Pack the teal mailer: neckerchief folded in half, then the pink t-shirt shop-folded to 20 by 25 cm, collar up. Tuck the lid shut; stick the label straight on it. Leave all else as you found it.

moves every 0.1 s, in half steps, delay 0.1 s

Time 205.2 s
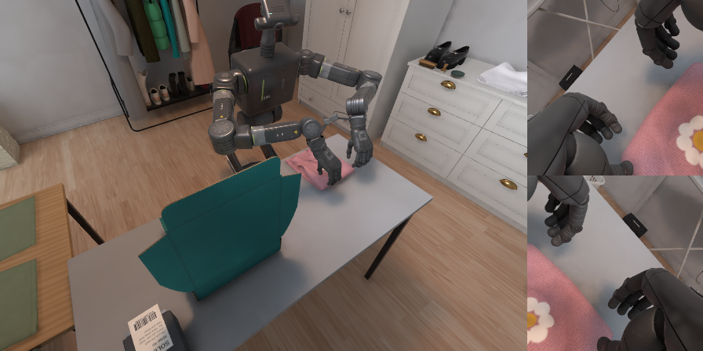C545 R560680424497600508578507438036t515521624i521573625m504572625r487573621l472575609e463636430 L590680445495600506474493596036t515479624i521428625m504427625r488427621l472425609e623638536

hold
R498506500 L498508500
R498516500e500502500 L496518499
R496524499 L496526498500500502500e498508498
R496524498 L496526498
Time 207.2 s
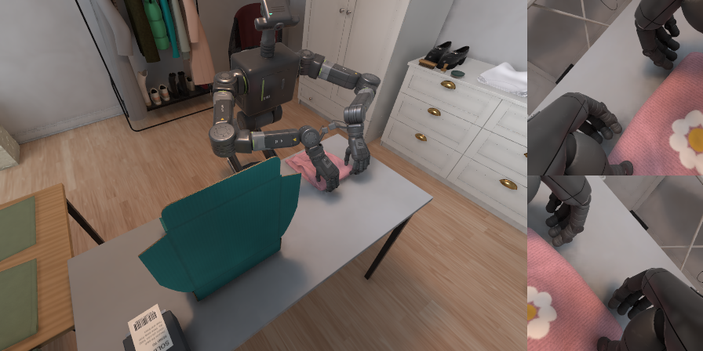C545 R559690423497600507578507437036t515521624i521573625m504572625r487573621l472575609e462640431 L589690444494600506474493596036t515479624i521428625m504427625r488427621l472425609e622643536

R500508502 L500508502
R500510502 L498508502
R500508502 L498510502
R498510502 L498510502
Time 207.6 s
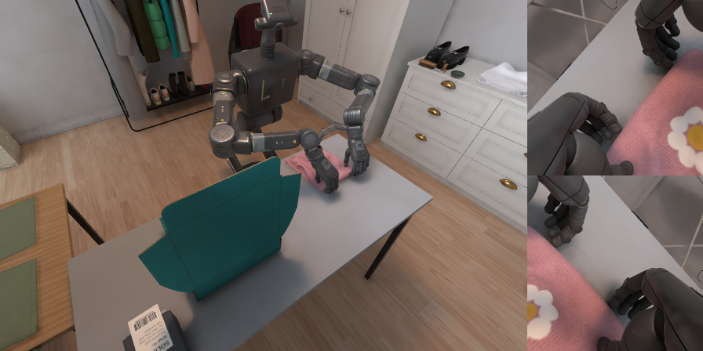C545 R559692423497600507578507437036t515521624i521573625m504572625r487573621l472575609e462641431 L589692444495600506474493596036t515479624i521428625m504427625r488427621l472425609e622644536

R498508502 L500510502
R498510502 L500510502
R500508502 L500508502
R500496502 L500498502
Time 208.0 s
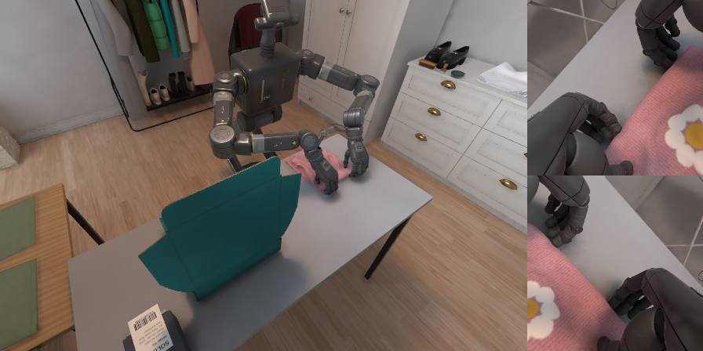C545 R559693423497600507578506437036t515521624i521573625m504572625r487573621l472575609e462642431 L589693444494600506474493596036t515479624i521428625m504427625r488427621l472425609e622644536

hold
Lt500501500
R498500502
hold
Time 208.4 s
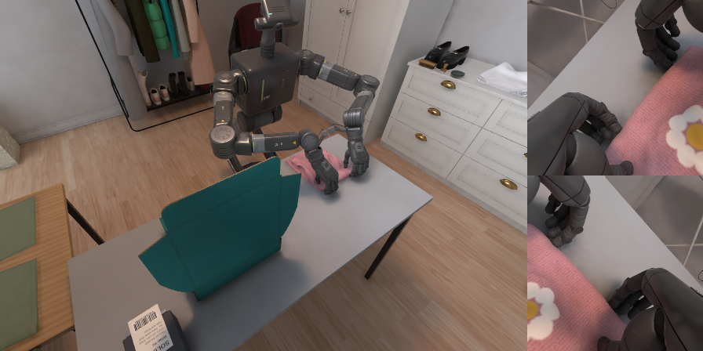C545 R559693423497600507578507437036t515521624i521573625m504572625r487573621l472575609e462642431 L590693444494600506474493596037t515479624i521428625m504427625r488427621l472425609e622644536

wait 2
R500502502 L498502502t499500501
R500504502 L498504502
hold
R498504502t501500501 L499506504
